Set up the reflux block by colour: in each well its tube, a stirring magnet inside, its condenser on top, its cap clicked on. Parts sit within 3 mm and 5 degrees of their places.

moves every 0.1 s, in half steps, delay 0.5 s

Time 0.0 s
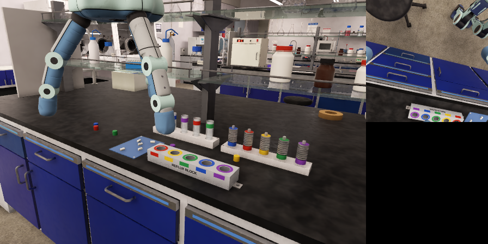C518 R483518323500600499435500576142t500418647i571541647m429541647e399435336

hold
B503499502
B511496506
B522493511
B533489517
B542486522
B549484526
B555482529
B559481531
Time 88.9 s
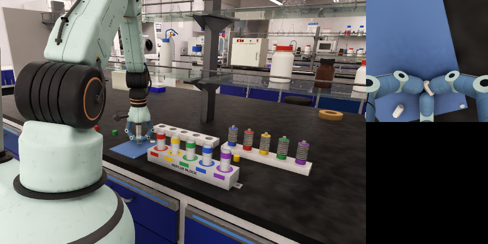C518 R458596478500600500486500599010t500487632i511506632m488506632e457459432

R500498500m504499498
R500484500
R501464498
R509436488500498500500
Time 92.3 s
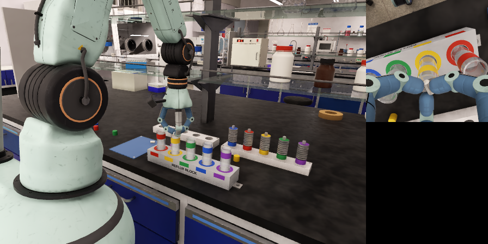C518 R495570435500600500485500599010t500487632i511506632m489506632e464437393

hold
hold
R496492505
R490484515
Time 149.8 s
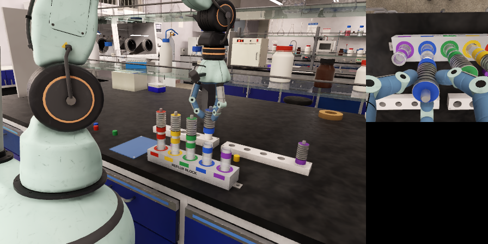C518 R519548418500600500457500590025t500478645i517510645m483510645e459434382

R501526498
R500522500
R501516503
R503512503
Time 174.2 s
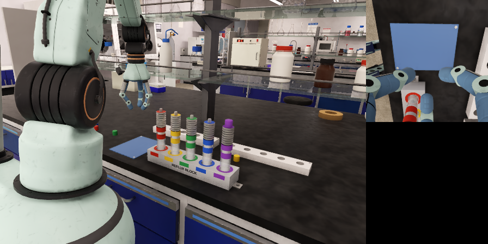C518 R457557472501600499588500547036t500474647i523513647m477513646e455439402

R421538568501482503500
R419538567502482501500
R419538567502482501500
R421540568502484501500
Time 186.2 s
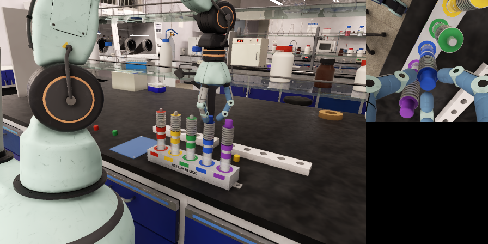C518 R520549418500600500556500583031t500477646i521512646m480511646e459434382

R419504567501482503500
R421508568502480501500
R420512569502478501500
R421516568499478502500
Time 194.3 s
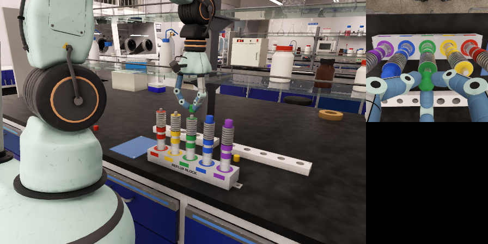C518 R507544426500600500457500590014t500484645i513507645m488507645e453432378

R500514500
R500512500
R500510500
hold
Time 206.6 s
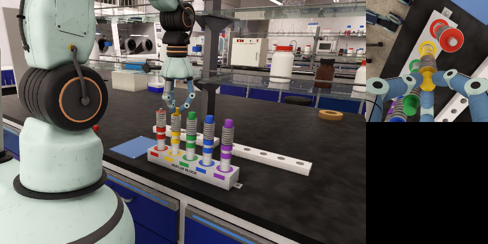C518 R495548434500600500556500583014t500486645i514508645m487508645e453432378

R501498498
R501496498
Rt500514493i482490489m517490489
hold
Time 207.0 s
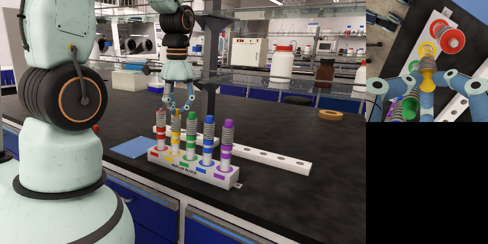C518 R495550434500600501556499583014t500486645i513508645m487507645e454432379

hold
Rt500507496i491494495m509495495
Rt500500499i500499500m501500500
Rt500498500i502501500m498501500
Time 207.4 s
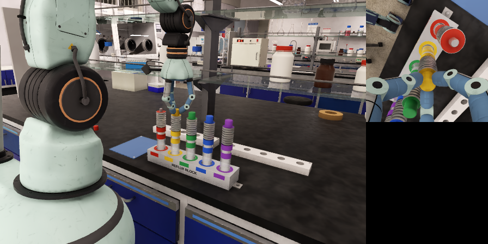C518 R495549434500600500556500583014t500486645i514508645m487507645e453432379

Rt500496500i503502500m497502500
Rt500494500i505503500m495503500
Rt500493501i506503501m495504501
Rt500495501m496503501
Ri502501501
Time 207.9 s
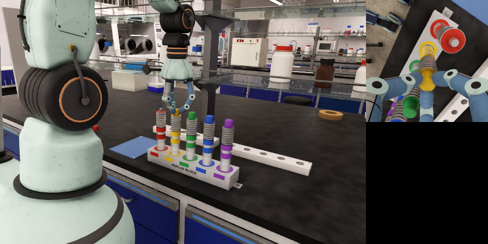C518 R495549434500600500556500583015t500485645i514508645m486507645e453432379

hold
hold
R499486502t500498500i501501500m497501500
R493472506
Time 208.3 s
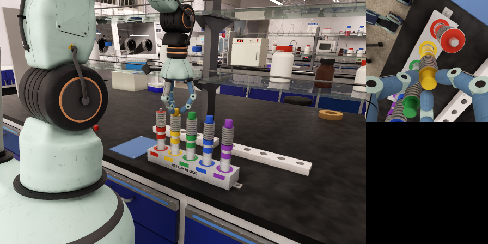C518 R495549434500600500556500583027t500479646i519511646m482510646e453432379

R472472521500494500500t500498500
R451484541500488500500
R434500558499484502500
R423512564499482502500
R419522567500480500500
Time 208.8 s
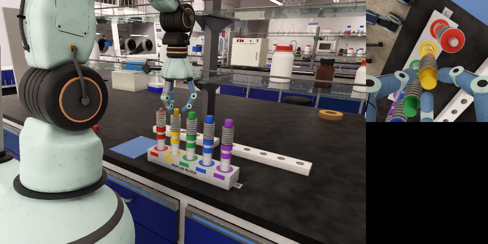C518 R495548434500600500556500583032t500476646i521512647m480512646e453432378

R417526568502478501500
R420530565501476503500
R420530565501474503500
R422532566501474503500
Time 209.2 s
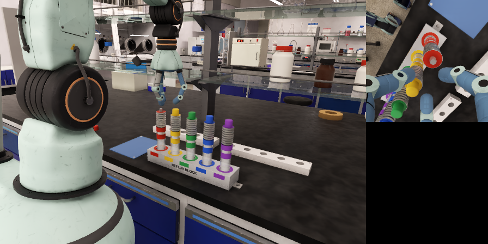C518 R485544442500600500550500587035t500474646i522513647m477513646e452432378

R419534567501472503500
R422536566502472501500
R423536564502472501500
R422536566501472503500
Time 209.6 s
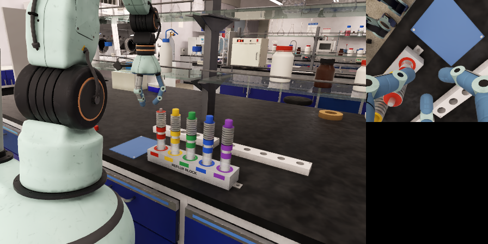C518 R468549457501600500535500594036t500474646i522513647m477513646e455434388

R422536566501472503500
R423538564502472501500
R423540564502472501500
R425540565502474501500
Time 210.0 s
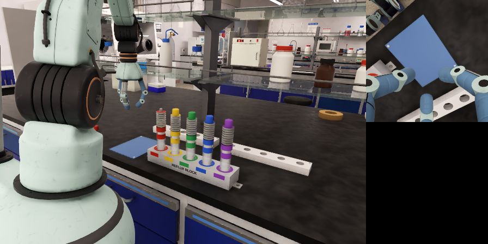C518 R450556472501600500514500599036t500474646i522513647m477513646e453439403

R425540565502476501500
R425542563499476502500
R425546563499476502500
R431552559502480501500
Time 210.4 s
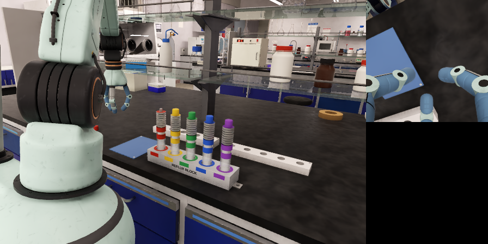C518 R435563484500600499496501600036t500474646i522513647m477513646e446448419

R438554553502482501500
R455548538502482501500
R477536521502486501500
R493520508
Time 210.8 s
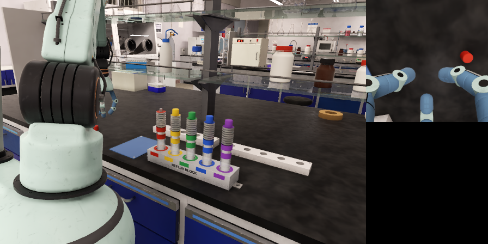C518 R416574500500600499474501596036t500474646i522513647m477513646e437460433

R499506502502498501500
hold
hold
R504502500
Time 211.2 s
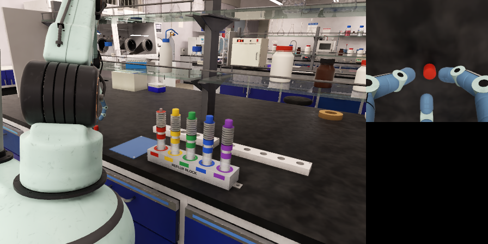C518 R403585511501600499460501592036t500474646i522513647m477513646e429474443

R507504499
R510506497
R510508497
R505510498
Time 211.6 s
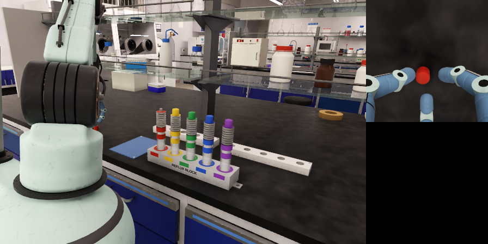C518 R402587512500600500457500590036t500474646i522513647m477513646e428476445

R503512499t500504500i496498500m504499500
R500514500
R500514500t500504500i496498500m504498500
Rt500503500i497498500m503498500
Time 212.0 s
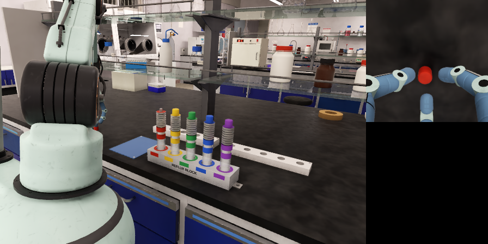C518 R403588512500600500457500590036t500474646i522513647m477513646e428476445

Rt500504499i495497498m504497499
Rt500504500i496498500m503498500
Rt500504500i496498500m503498500
Rt500503501m503499501
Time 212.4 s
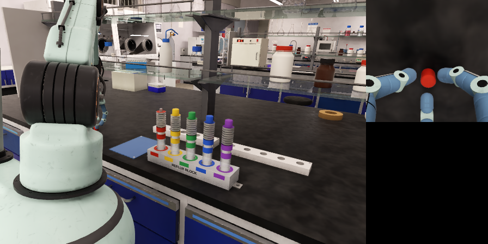C518 R404591512500600500457500590031t500477646i520512647m480512646e429477445

Rt500503500m503498500
Rt500504498i494496497m505497497
Rt500511494i485491491m514492491
Rt500515492i480488487m518489488
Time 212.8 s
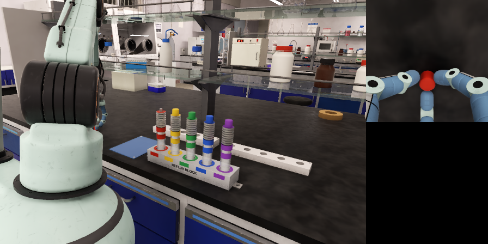C518 R404592512500600500457500590021t500481646i515509646m483509646e428478446

Rt500513493i483490489m516491490
Rm515491491
Ri484491491
Ri484490490
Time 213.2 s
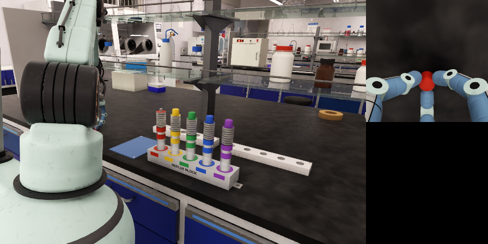C518 R404592512500600500457500590016t500484646i513508646m486508646e428478445

R500498500
R503484497
R513468490
R535454471
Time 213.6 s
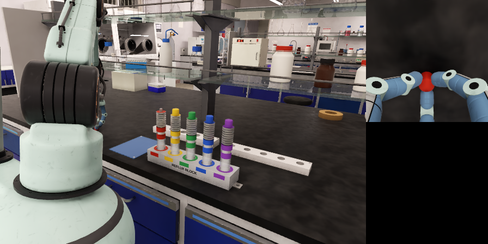C518 R404592512500600500457500590014t500485646i512508645m487508645e428478445

R556446451
R569444441
R573446437
R574450435
R575452435
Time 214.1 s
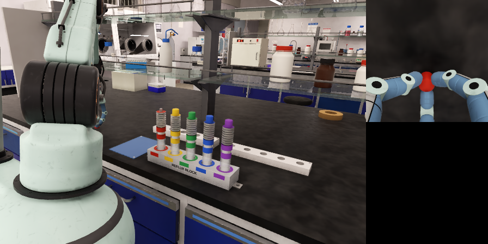C518 R405588511500600500457500590014t500485645i512508646m487508645e430475444

R578454434
R575456435
R576456434
R576456434
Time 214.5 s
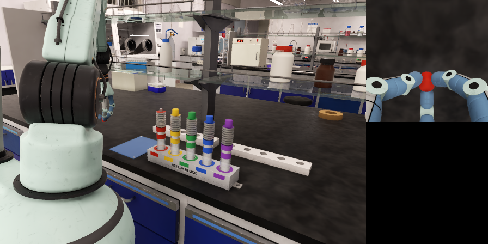C518 R419576499500600500457500590014t500485645i512507646m487508645e439459433

R578456434
R578456434
R575458435
R578458434
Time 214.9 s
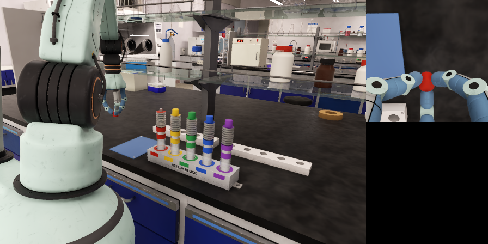C518 R436566484500600500457499590014t500485645i512507646m487508645e447447418

R581460433500500500500
R581462433
R578464434
R575470437
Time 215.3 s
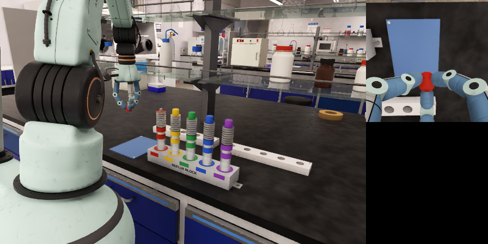C518 R452556469500600500457499590014t500485645i512507646m487508645e453438401

R555486453
R537498472
R519502486
hold
